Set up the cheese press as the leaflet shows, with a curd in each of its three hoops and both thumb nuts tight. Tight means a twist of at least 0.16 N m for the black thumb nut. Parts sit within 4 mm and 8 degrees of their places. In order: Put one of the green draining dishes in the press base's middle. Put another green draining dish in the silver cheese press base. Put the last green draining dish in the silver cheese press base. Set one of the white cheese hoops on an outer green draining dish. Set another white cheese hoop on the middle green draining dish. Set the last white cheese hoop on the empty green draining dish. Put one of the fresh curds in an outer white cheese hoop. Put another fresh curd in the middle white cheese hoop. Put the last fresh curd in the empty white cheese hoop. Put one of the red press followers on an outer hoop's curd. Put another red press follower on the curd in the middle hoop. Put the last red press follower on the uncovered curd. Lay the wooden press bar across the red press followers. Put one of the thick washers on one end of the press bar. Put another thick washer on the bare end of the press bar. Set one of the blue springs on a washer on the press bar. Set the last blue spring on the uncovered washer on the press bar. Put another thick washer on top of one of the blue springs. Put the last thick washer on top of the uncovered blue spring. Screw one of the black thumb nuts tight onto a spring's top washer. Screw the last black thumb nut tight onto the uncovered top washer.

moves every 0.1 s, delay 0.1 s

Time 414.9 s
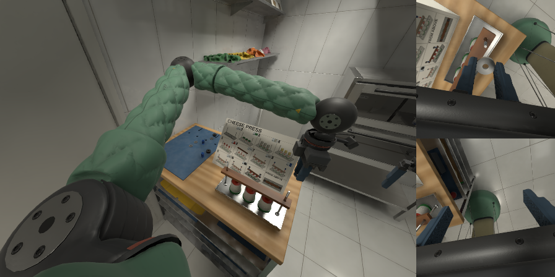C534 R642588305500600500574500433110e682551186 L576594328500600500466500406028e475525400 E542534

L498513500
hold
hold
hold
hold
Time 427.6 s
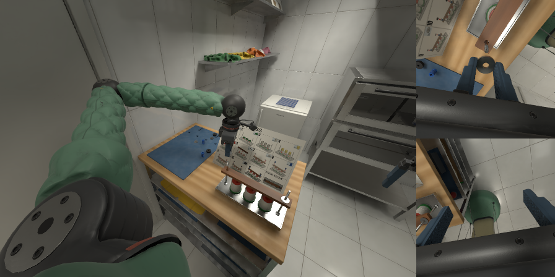C534 R643587305500600500574500433110e683551187 L523602369500600500467500406027e399541391 E542534

hold
hold
hold
L501498498
L502498497
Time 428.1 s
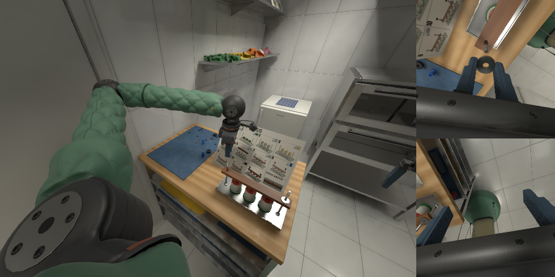C534 R643588305500600500574500433110e683551187 L523602369500600500467500406027e399542391 E542534

hold
hold
hold
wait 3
L500511499
L500524499
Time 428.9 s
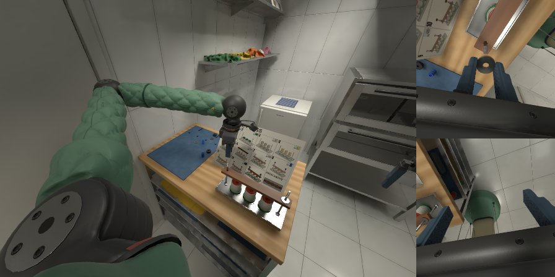C534 R643588305500600500574500433110e683551187 L524602368500600500467500406027e400542392 E542534

L500526499
L500519499
L500511498
L499506498
L499504498
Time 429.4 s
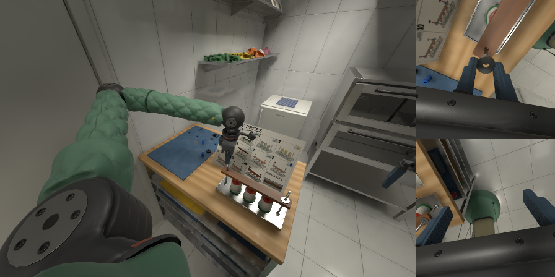C534 R643588305500600500574500433110e683551186 L524613368500600500467500406027e401546392 E542534

L500505498
L500505499
L500505499
L500508499
L500512498
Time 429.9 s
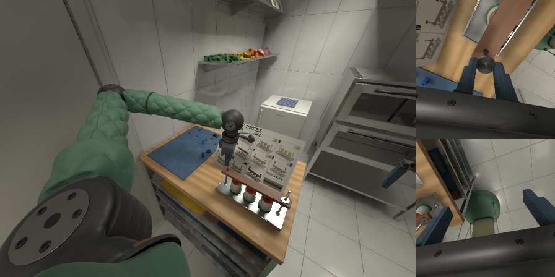C534 R643588305500600500574500433110e683551187 L524616368500600500467500406027e401547393 E542534

L500515498e507501504
L500516498
L500516499
L500516499
L500510499
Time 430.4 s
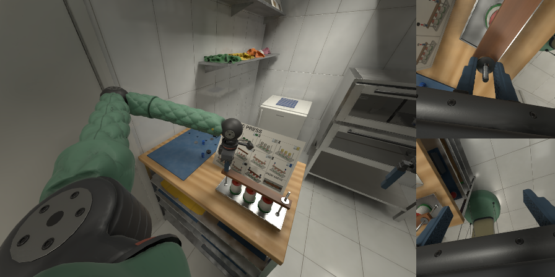C534 R643589305500600500574500433110e683552187 L524626368500600500466500406027e402550393 E542534

L500505498
hold
L500499499
hold
hold
hold
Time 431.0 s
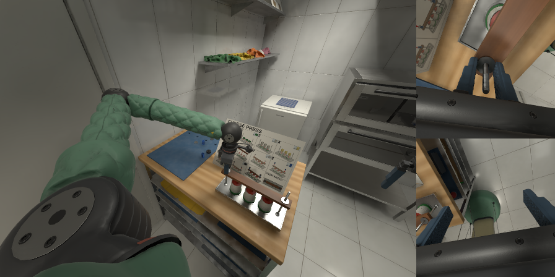C534 R643588305500600500574500433110e683552187 L524629368500600500467500406027e402551394 E542534

L500498499500500500512
hold
hold
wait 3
L500485498
L499470499500500500496
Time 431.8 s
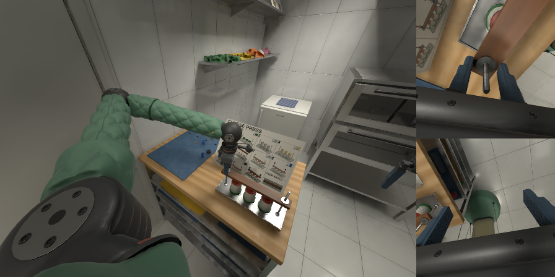C534 R643588305500600500574500433110e683552187 L524629368500600500466500406039e402551393 E542534

L498457501
L495452506e495485496
L488465519
L480483534
L476506541
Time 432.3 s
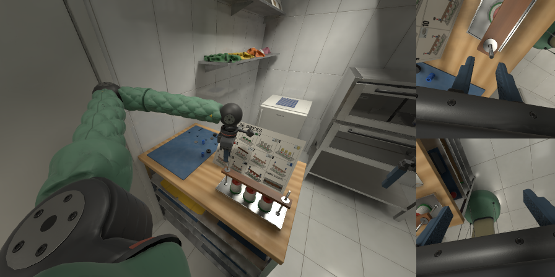C534 R642587305500600500574500433110e683551187 L522609373500600500466500406035e396545390 E542534

L475521542
L476527541
L477527541e488508493
L477527541501500500500e491506494
L478526539e492505495
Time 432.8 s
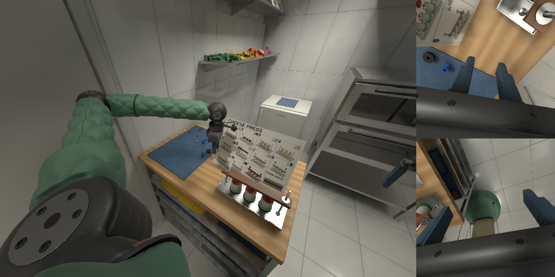C534 R643588305500600500574500433110e684551186 L510619395500600499467499406035e384551383 E542534

L477527539
L477525540
L477526540
L480523535
L485518527
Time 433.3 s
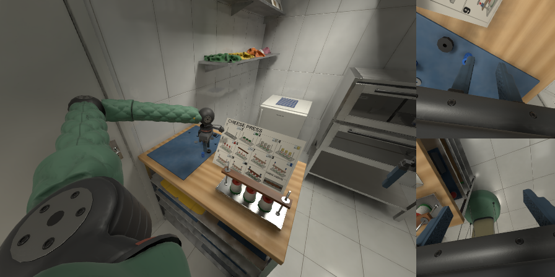C534 R643587305500600500574500433110e684551187 L497634417500600499466499406035e378555380 E542534

L489511518
L495504508
hold
L500498499
hold
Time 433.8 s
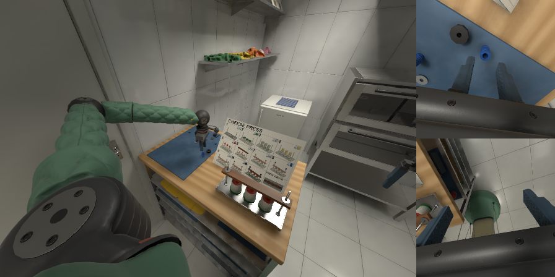C534 R643587305500600500574500433110e684551186 L493640426500600500466500406035e378556379 E542534

L500500499
L500509499
L499518499
L499525498e512502509
L500526498e513501509
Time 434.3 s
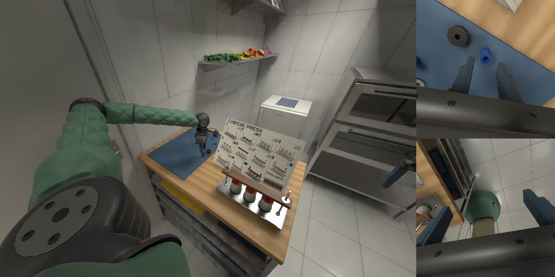C534 R643587305500600500574500433110e684551186 L492646426500600500466500406035e379557380 E542534

L501521498
L500513499
L499505499
hold
hold
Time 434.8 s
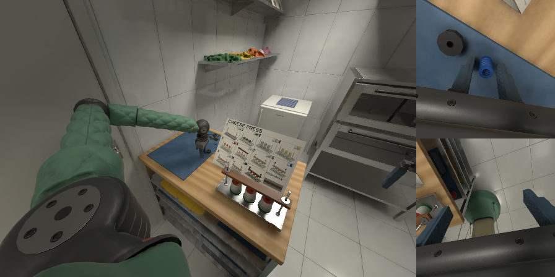C534 R643588305500600500574500433110e683551186 L492655426500600500466500406035e381558381 E542534

L500498498500500500481
hold
hold
hold
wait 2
L501485498
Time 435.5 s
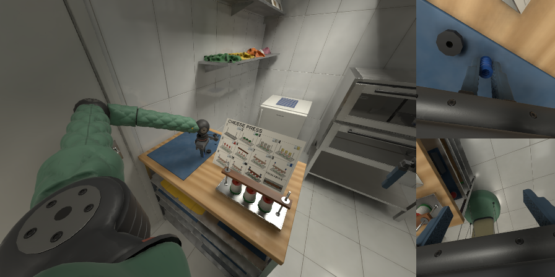C534 R643588305500600500574500433110e683551186 L492655426500600500466500406019e381558381 E542534

L504472494
L514465483
L525466471
L532472463e521493513
L535478459e526492516
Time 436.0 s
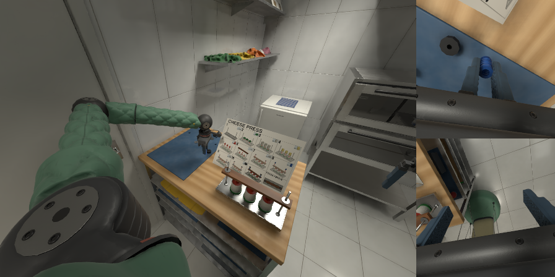C534 R643588305500600500574500433110e684551186 L498643419500600500466500406019e381556381 E542534

L536481458e529492518
L536480458e530493518
L536479457e534491519
L535480457e537493519
L536479456e539491519
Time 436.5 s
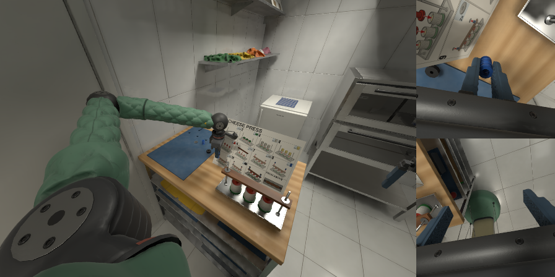C534 R643588305500600500574500433110e683551186 L516633399500600500467500406019e392552388 E542534

Re500503504 L535480457e543490519
L536479458e545489519
L537479457e549486518
L535483458
L535481458
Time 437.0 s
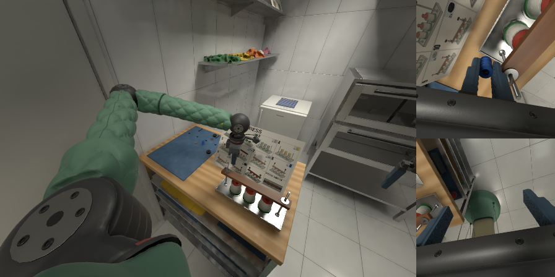C534 R643588305500600500574500433110e683551187 L535623376500600500466500406019e412546397 E542534

L536478458
L534481458e555487511
L535480457e558486509
L535480458e558484506
L536481457
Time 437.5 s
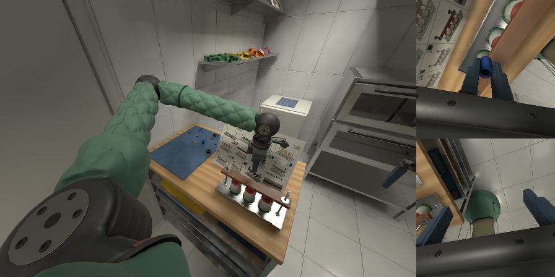C534 R642588305500600500574500433110e683551186 L553613355500600500466500406019e438539403 E542534

L535481459
L534480459
L531482462e554486495
L524485470e543488494
L515490480e528495496
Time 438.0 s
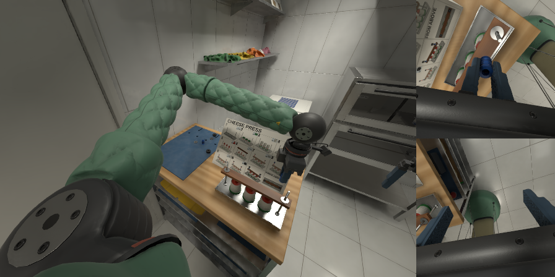C534 R642588305500600500574500433110e682551186 L572604334500600500466500406018e468531403 E542534

L506495490e516503498
hold
hold
hold
hold
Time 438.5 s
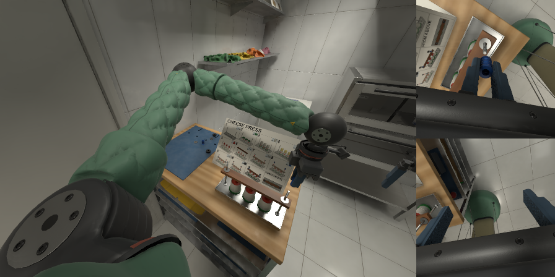C534 R642588305500600500574500433110e682551187 L576601328500600500466500406018e475528401 E542534

L499498499
hold
L497498500
hold
hold
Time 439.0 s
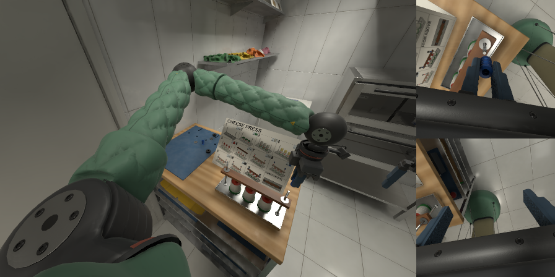C534 R642588305500600500574500433110e682551187 L576601328500600500466500406018e475528402 E542534

hold
hold
hold
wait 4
L498499501
hold
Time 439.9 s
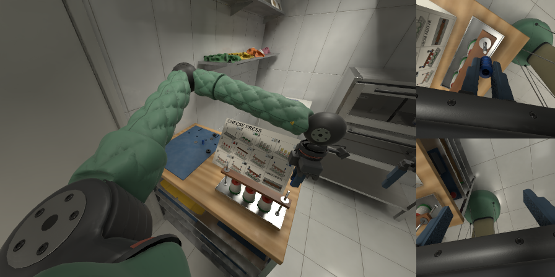C534 R642588305500600500574500433110e682551187 L576601328500600500466500406018e475528401 E542534

L498499500
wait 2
L498510500
L498520500
L498521499
L498514500
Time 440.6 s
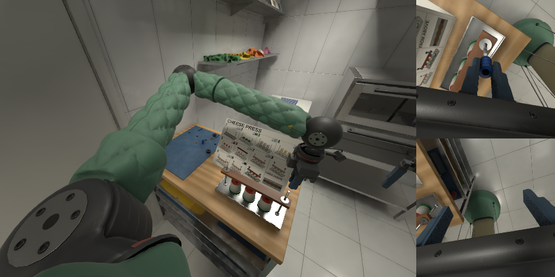C534 R642588305500600500574500433110e682551187 L576606329500600500466500406018e475531402 E542534

L498510500
L498506500
L499504499
L499505499
L499506500
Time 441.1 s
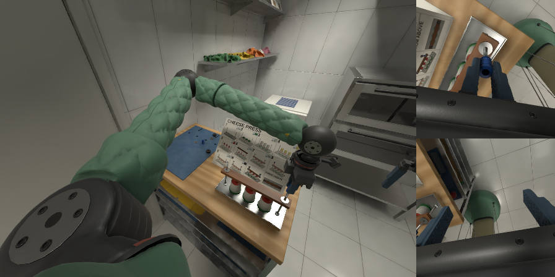C534 R642588305500600500574500433110e682551186 L576611329500600500466500406018e476535402 E542534

L498507500e503504500
L498512500
L498516500
L498518500
L498518500
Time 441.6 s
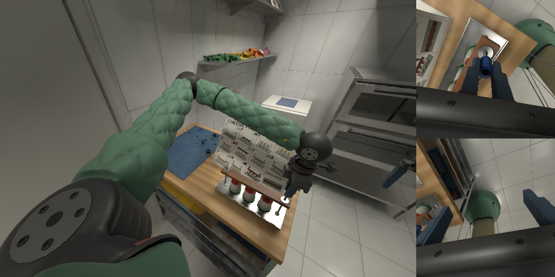C534 R642588305500600500574500433110e682551187 L576618329500600500466500406018e477537403 E542534

L499514500
L499509499
L499503499
hold
hold
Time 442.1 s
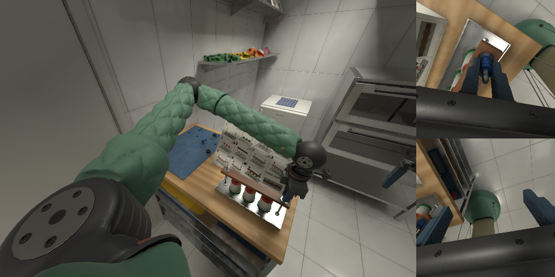C534 R642588305500600500574500433110e682551186 L576624329500600500466500406018e478542403 E542534

L498499500501500500512
hold
hold
hold
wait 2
L498485500
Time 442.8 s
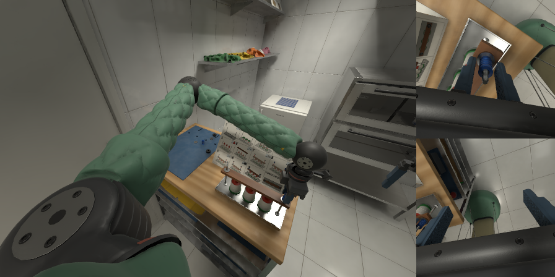C534 R642588305500600500574500433110e682551187 L576625329500600501466500406030e478541403 E542534

L497471501500500500504e494486500
L491460508e482482501
L482461517e469484502
L471473528e455492503
L464490536e445502504
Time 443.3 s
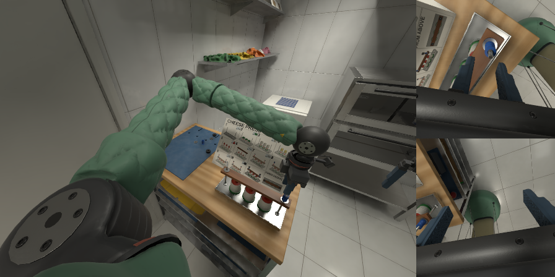C534 R642588305500600500574500433110e682551187 L572611332500600501466501406034e470534403 E542534

L460501541499500500500e441511502
L461504541e441512500
L463505539
L462505539
L462505539
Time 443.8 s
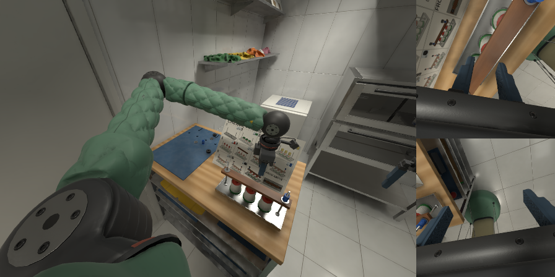C534 R642588305500600500574500433110e683551186 L554610352500600500466500406034e439537403 E542534

L462505540e449512490
L464506540e454510489
L465506542e457510488
L466505542e463509487
L467505543
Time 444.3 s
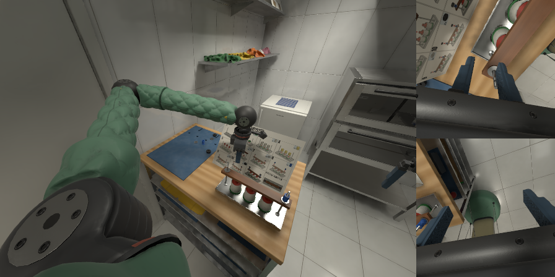C534 R642588305500600500574500433110e683551186 L535614374500600499466500406034e411544397 E542534

L470505544
L472504544
L473505546
L474505545e484503492
L475505547
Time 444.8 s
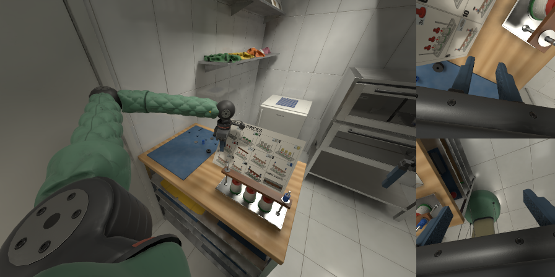C534 R643587305500600500574500433110e683551187 L519617398500600499466499406034e393549389 E542534

L476504548
L478505549
L479505549
L480504548e505500503
L480504548e507497504
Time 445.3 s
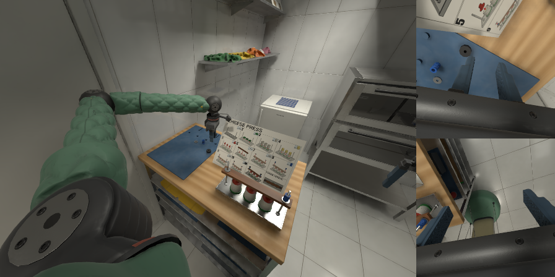C534 R643587305500600500574500433110e683551186 L507620425500600499466499406034e387550385 E542534

L480504549
L480505548
L480507549
L482513546
L486525535
